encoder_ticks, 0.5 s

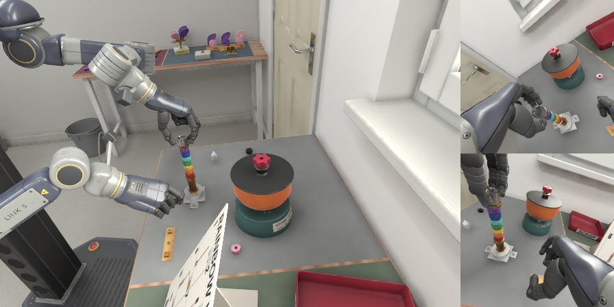R joints 49 34 -77 104 26 -67 46, 504 -78 94, 1 37 -93, 100 -1 1, 29, tips 16 17 107, 16 78 108, 6 44 74, -10 40 66, -22 39 60. L joints 15 77 -77 91 38 -101 84, 539 41 206, 0 0 -100, -94 -33 0, 30, tips 15 -24 124, 24 -69 125, 6 -69 125, -10 -40 66, -21 -39 60. Torso joints 549. Base. Camera 769 -540 585, -15 80 -58, 99 12 -8
2611,2433,1175,3231,2345,1285,2566,29,16,17,107,16,78,108,6,44,74,-10,40,66,-22,39,60,2218,2919,1167,3082,2484,899,3007,30,15,-24,124,24,-69,125,6,-69,125,-10,-40,66,-21,-39,60,549,0,0,2048

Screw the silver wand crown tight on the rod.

2611,2433,1175,3232,2345,1285,2566,29,15,17,107,17,78,108,6,44,74,-10,40,66,-21,39,60,2241,2916,1166,3100,2491,935,2954,7,15,-32,124,24,-63,125,6,-64,125,-10,-40,66,-21,-39,59,549,0,0,2048
